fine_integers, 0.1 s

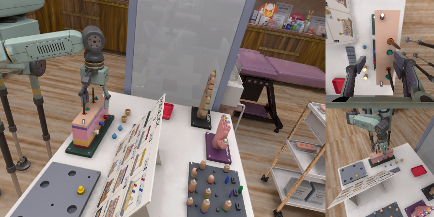R 635 -151 157, 1 0 -100, -100 -9 -1, 72. Camera 986 -801 622, -12 84 -53, 96 23 14
63534,-15120,15734,-23173,21146,-102,7223

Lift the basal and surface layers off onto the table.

62066,-15244,13734,-23201,21175,17,7223
